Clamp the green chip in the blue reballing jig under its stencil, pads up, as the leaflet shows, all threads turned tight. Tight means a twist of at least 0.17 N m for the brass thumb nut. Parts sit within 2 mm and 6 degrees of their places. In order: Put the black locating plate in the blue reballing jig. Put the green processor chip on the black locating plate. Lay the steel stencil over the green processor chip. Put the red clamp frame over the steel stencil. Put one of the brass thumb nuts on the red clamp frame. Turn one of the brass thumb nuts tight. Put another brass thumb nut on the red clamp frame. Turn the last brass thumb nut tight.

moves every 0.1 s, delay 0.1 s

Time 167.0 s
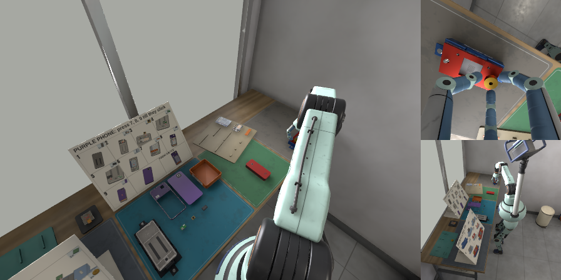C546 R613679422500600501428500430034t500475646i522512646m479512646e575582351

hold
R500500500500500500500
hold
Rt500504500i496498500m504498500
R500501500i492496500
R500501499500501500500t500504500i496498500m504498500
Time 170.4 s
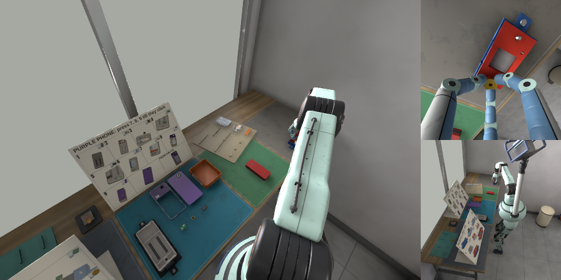C546 R613679422499600500558500419017t500483645i514507645m485508646e575584351

R498499499500558500500
R498499499500554500500
R498500500500534500500
hold
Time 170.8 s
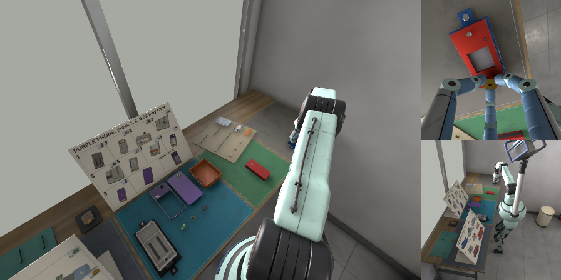C546 R613679421499600500472500404017t500483645i514508645m485508646e575583351

hold
hold
R498499500t500510496i485495493m514491492
R498498500500498500500t500499500i499500500m501500500
R498499500500493500500t500498500i502501500m498501500
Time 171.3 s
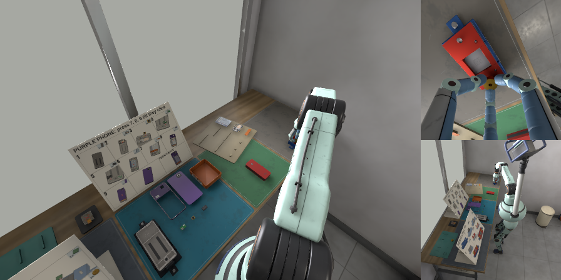C546 R613679421499600500468500405018t500483646i514508645m485508646e575583351

R498499500500486500500t500496500i503502500m497502500
R499500500500469500500t500497499i503502499m497502499
R500500500500453500500m497502500
R500500500500445500500
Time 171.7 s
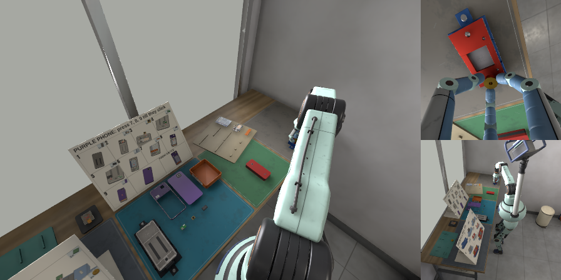C546 R613679421499600500491500400025t500479646i517510646m482510646e575583351

R500500500500445500500t500499501i503502501m498502501
R500500500500445501500t500498501m498502501
R500500500500445501500i503502501
R500500500500445500500t500498501
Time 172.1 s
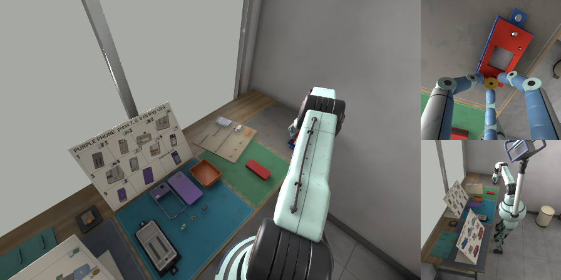C546 R613679421499600500567500426030t500477646i520511646m480512646e575583351

R500500501500444500500
R500500501500446500500
R500500500500445500500
R500500500500446500500
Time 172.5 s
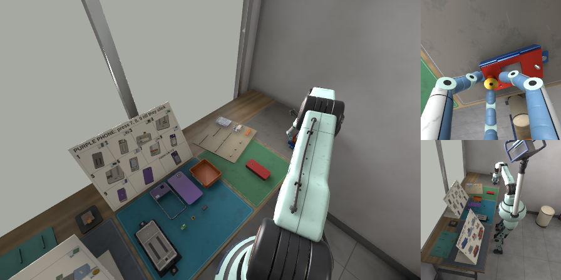C546 R613679422500600499599500510033t500475647i521512646m479512647e575583351

R500500500499445500500
R500500500499444500500
R500500500500446500500
R500500500500445501500
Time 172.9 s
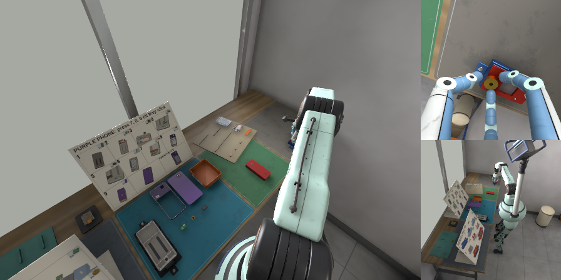C546 R613679422501600499560500580033t500475647i521513646m479512647e575583351

R500500499500445501500
R500500500500444500500
R500499500500444500500
R500500500500445500500
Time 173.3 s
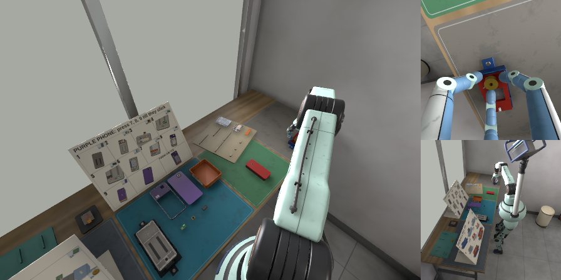C546 R613679422501600500480500598033t500475647i521513646m479512647e575582351

R500501500500446500500
R500500500500446500500
R500500500500446500500
R500500500500446500500
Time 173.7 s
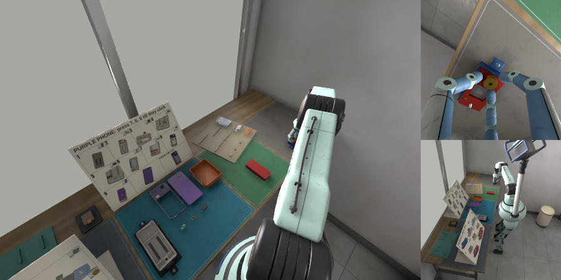C546 R613679422501600501420500561033t500475647i521513646m479512647e575582351

R500500500500446500500
R500500500500445500500
R500500500500445500500
R500500500500444500500
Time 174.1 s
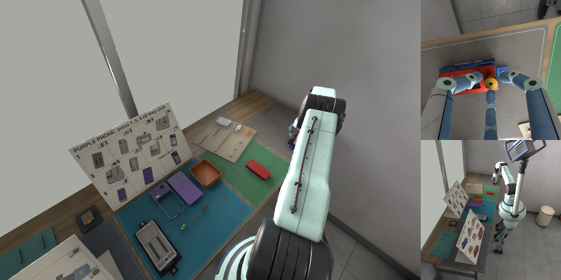C546 R613679422500600501401500483033t500475647i521513646m479512647e575582351

R500500500500449500500
R500500500500468500500
hold
hold
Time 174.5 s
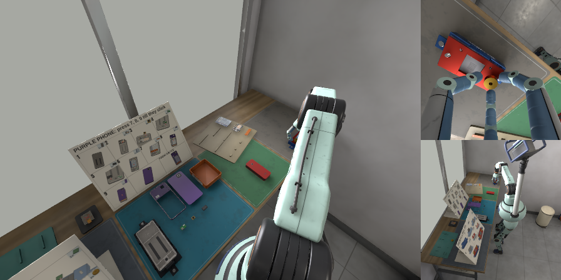C546 R613679421499600501436500423033t500475647i521513646m479512647e575582351

hold
R499500500t500505500i496498500m504497500
R499501500
R500501500500503500500t500505500m505497500
R500500500500506500500t500505500i496498500m505497500
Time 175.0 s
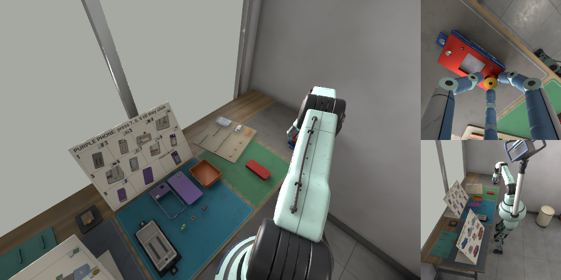C546 R613679422499600501436500423028t500478647i519511646m481511647e575582351

R500500500500514500500t500504500i496498500m504498500
R500500500500524500500t500501500
R500500499500539500500t500507496i493495496m509495495
R500500499500552499500t500513494i486492492m515491491
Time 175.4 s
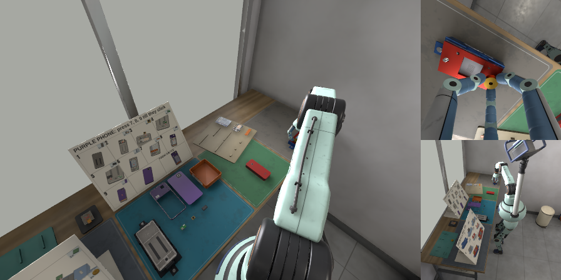C546 R613679422500600501421500439021t500481647i516510647m484509647e575582351

R500500500500557499500t500514493m516491490
R500500499500557500500t500514493i486492492m516491490
R500500499500558500500t500515493i484491491m517490490
R500499499500558500500t500516492i483490490m518489489
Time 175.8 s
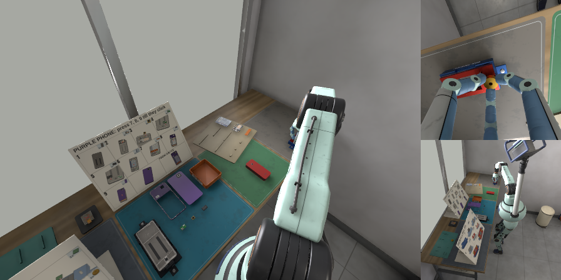C546 R613679422501600501401501516018t500482646i515509646m486508646e575582351

R499499499500558500500i482490489m519489488
R499500499500557500500
R499499499500559500500
R499499499500558500500
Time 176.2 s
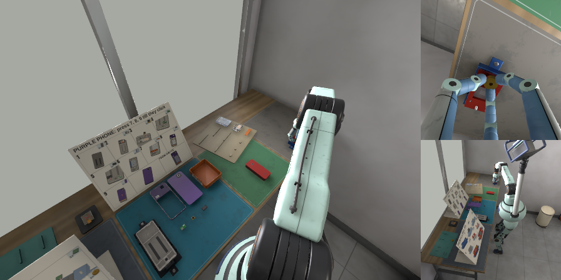C546 R613679422501600500449501586018t500483646i514509645m485507646e574583351

R499500499500558500500
R499499499500558500500
R499499500500559500500i483488489m520489487
R499499500501559500500
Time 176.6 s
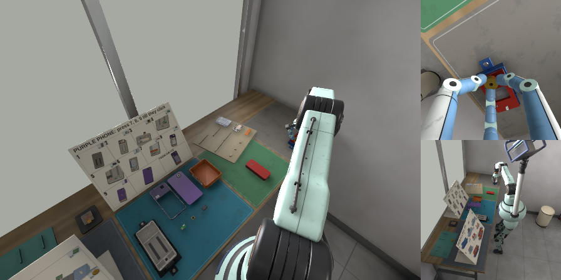C546 R613679421501600499532501595018t500483646i514510645m485508646e575583351

R499499500501558500500
R499499500500558500500
R499499500500558500500
R499499500500559500500
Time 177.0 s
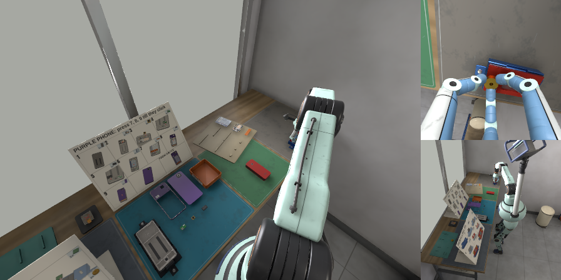C546 R613679421500600499593500536018t500483646i515509646m486508646e575584351

R499499501500558500500
R499499501500559500500i481488488
R500499500501557499500t500516492
R500500500500557499500
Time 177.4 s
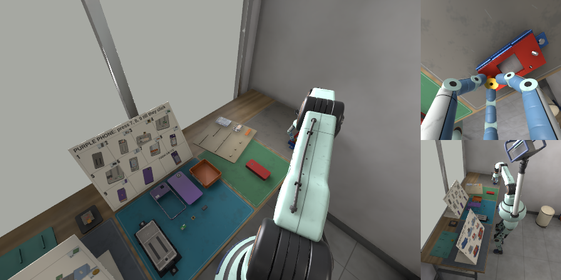C546 R613679421499600499587501450018t500483646i515509646m486508646e575584351

R500499500500557500500
R500499500500558500500
R500499500500558500500
R500499500500554499500
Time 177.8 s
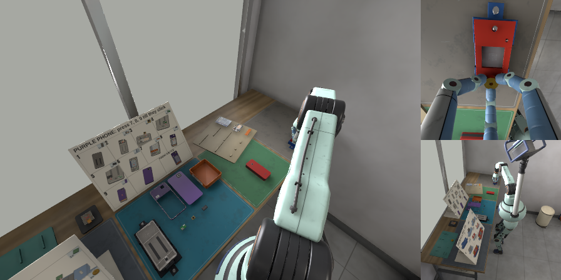C546 R613680421499600500518500402018t500483646i515509646m486508646e575583351

R500500500500533499500
R500500500500511500500
Rt500514493i483491490m516490490
R500499499500500500500t500511495i486492493m513492493
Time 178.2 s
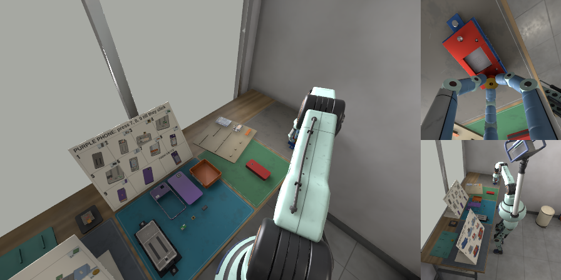C546 R613680422500600501467500406018t500483646i515509646m486508646e575583351

hold
Rt500512494i486491492m514491492
Rt500509496i490494495m510494495
Rt500503499i496498499m504498499
R500498500500498500500t500499500i501501500m499501500
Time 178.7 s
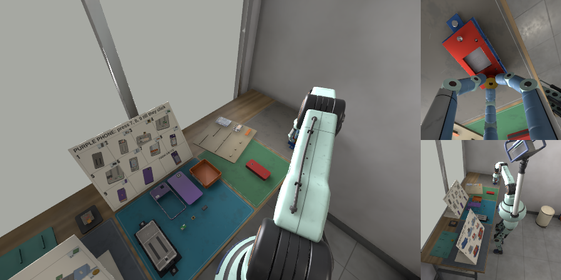C546 R613679421500600501467501406019t500482646i515509646m486508646e575582351

R500498500500494500500t500497500i503502500m497502500
R500499500500486500500t500495499i504503499m496502499
R500499500500469500500t500494500i506503500m494504500
R500500500500454500500i504502500
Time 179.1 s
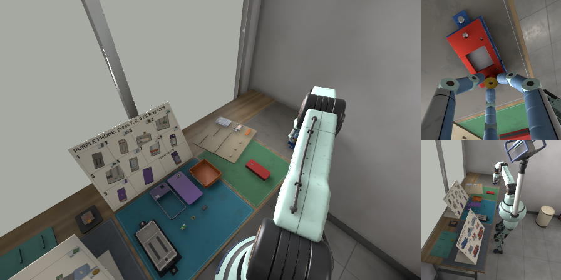C546 R613679421500600501484501401026t500478646i518511646m482510646e575582351

R500501500500447501500i502501501
R500501500499445501500
R501500500500445500500
R500499500500444500500
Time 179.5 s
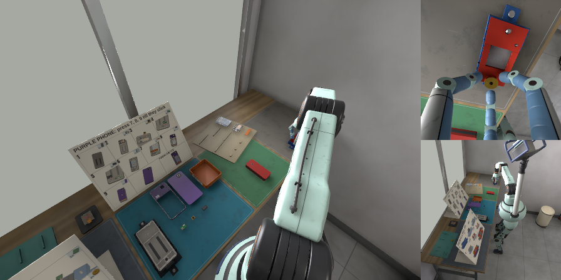C546 R613679421499600499558500419034t500475647i521513646m478513647e575584351

R500499500500444500500
R500500500500445500500
R500500500500446500500
R500500500500446500500
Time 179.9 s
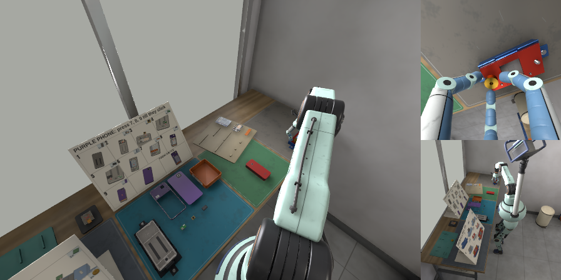C546 R613679421500600499599500489034t500475647i521513647m478513647e575583351

R500500500500445500500
R500500500499444501500
R500500500499445500500
R500500500500445500500
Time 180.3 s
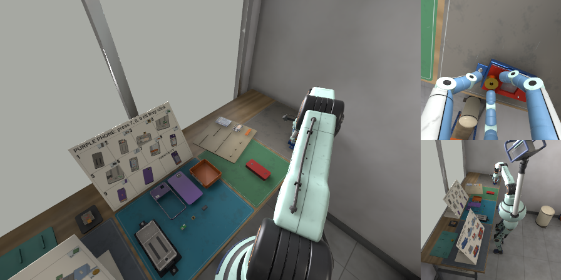C546 R613679421500600499575501566034t500475647i521513647m478513647e575583351

R500500500500445500500
R500500500500445500500
R500500500499445500500
R500500500499445500500
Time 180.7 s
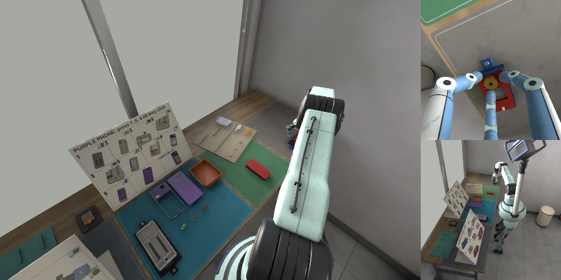C546 R613679421501600500491501600034t500475647i521513647m478513647e574582351

R500501500500445501500
R500500500500445501500
R500500500500444500500
R500500500500444500500
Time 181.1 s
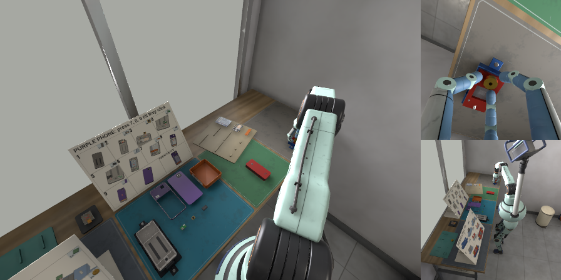C546 R613679421501600500428500569034t500475647i521513647m478513647e575582351

R500500500500445500500
R500500500500446500500
R500500500500444500500
R500500500500444500500
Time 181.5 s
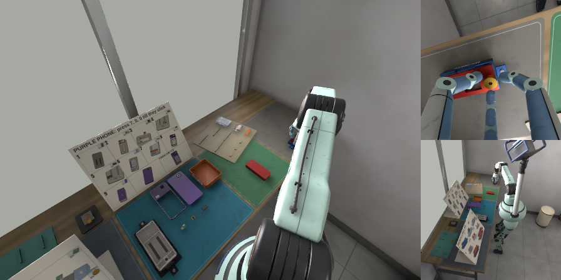C546 R613679422500600501400500494034t500475647i521513647m478513647e575582351

R500500500500444500500
R500500500500450500500
R500500500500469500500
R500500500500488500500
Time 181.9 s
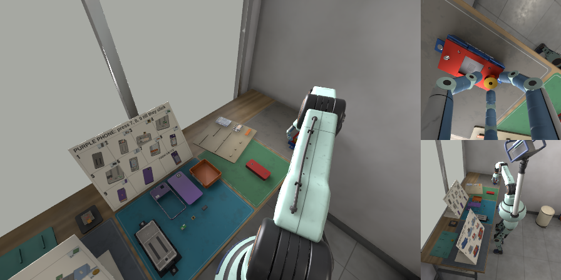C546 R613679421500600501434500425034t500475647i521513647m478513647e575582351

hold
hold
R500501500t500505500i496497500m504498500
R500501500500501500500
R500501500500503500500t500505500i496497500m504498500
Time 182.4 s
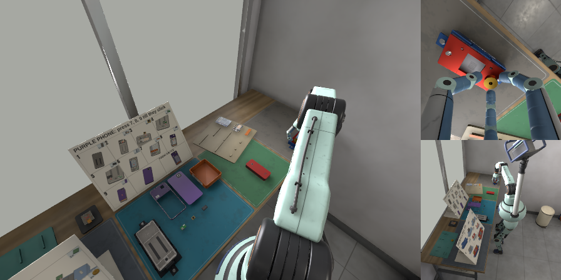C546 R613679421500600501436500423031t500477647i520512647m479512647e575582351

R500500500500506500500t500505500i495498500m504497500
R500500500500514500500t500505500i496498500m504497500
R500500500500524500500t500505500i495498500m504497500
R499500500500539500500t500500499i500500499m505497500
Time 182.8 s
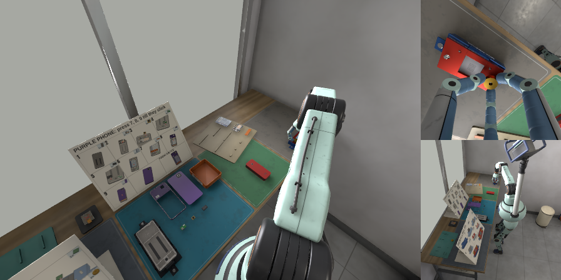C546 R613679421500600501427500431022t500481647i517509647m483510647e575582351

R499500500500551500500t500507497i492496496m507495496
R500501499500557500500t500512494i485492492m513492492
R500501499500558500500t500519491i479488488m518488488
R500500499500559500500i481488488m518488488
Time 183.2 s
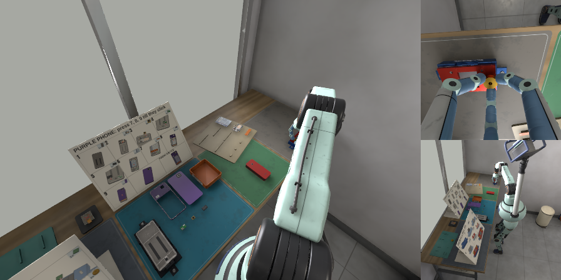C546 R613679421500600501400500506018t500482647i514509646m486509646e575582351

R500500500500557500500i483488489
R500500500500559500500i484487489
R500500499500558500500
R500500499500558500500
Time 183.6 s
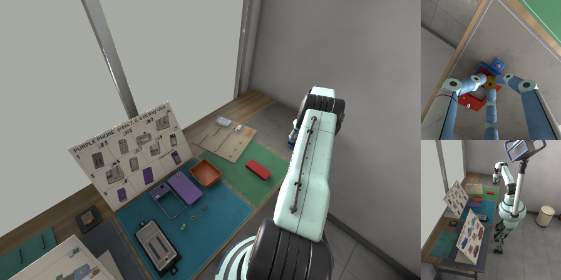C546 R613680422501600501432500573018t500483647i513509646m486509646e575582351

R500500499500557500500
R500500499500558500500
R499500499500559500500i484486489m517486488
R499500499500557500500
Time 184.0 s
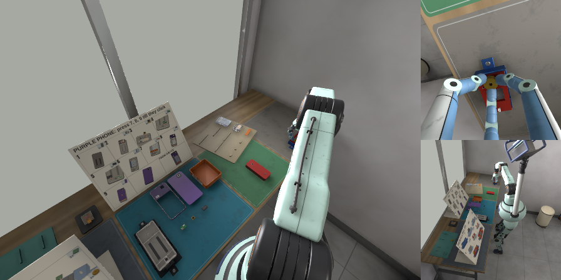C546 R613680421501600500512500599018t500483647i514509646m486510646e575583351

R499500499500558500500
R499500499500557500500
R499500499500558500500
R499500499500558500500
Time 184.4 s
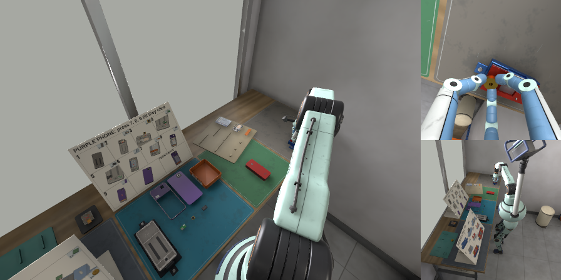C546 R613680421500600499584500555018t500483647i514509646m487510646e575584351

R499500500500557500500i481487489m515483489
R499500501501553500500i480489488m514483489
R499500501501547499500i477491488m513485490
R500500502500541500500
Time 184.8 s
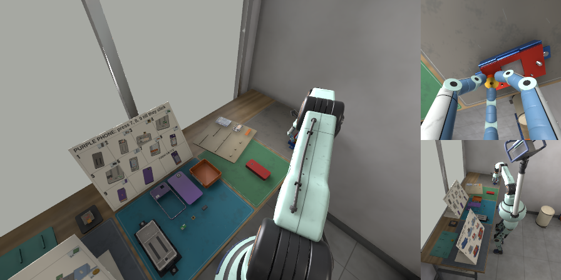C546 R613680421499600499597501474018t500483647i518505647m488508645e575584352

R500500502500538500500i475495488m512486491
R500500500500533500500i475497488m513483489
R500500500500530500500i476500489m513480489
R500500500500527500500i475502489m511478489
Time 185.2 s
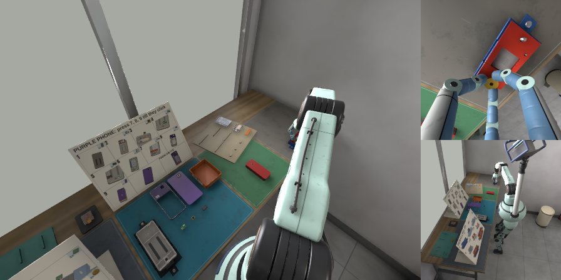C546 R613680421499600500568500427018t500484646i518500646m488512645e575584351

R500500500500523499500i474503489
R500500499500514499500t501516492i474504489m511477489
R500500499500505500500i473505488m510476488
Rt501516491i473506488m510475488
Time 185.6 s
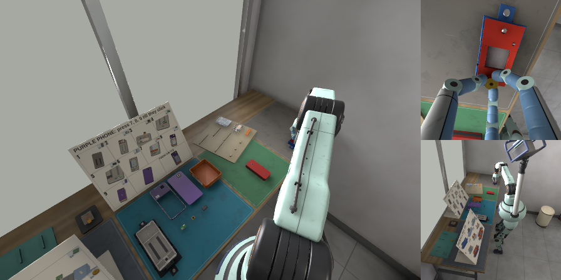C546 R613680421499600500542500409018t500484646i518500646m488512645e575583351

Rt501516492i473507489
R500500499500502500500
R500500499500509500500
R500500499500517500500
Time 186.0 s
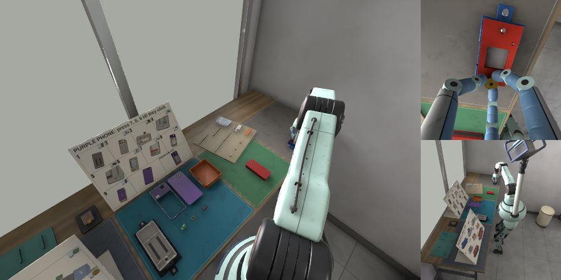C546 R613680421499600500541500409018t500484646i517501646m488512646e575584351

R500500499500521500500t501516491i473507488
R500500499500522500500t501516491
R500500499500515500500t501516491
Rt501516492
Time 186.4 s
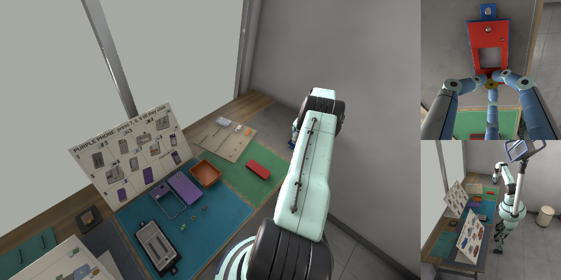C546 R613680422499600500514500401018t500484646i517500645m488512646e575583351

Rt501516492
Rt501516492
Rt501512494i479503492m511483491
Rt500504498i493500498m504494498
Rt500499500i501501500m499500500
R500499499t500497500i502503500m496501500
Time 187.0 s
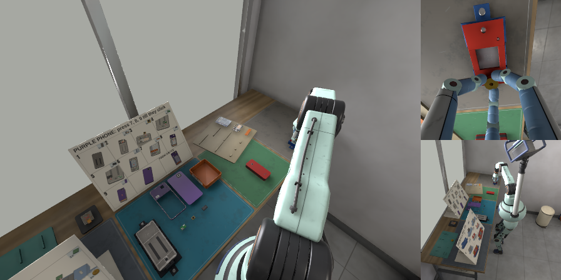C546 R613680422499600500510500400019t500483646i518499645m489513645e575583351

Rt500495500i504505500m494502500
Rt500492500i505511501m490502501
Rt500492500i505512501m492500501
Rt500496500i502509501m494499501
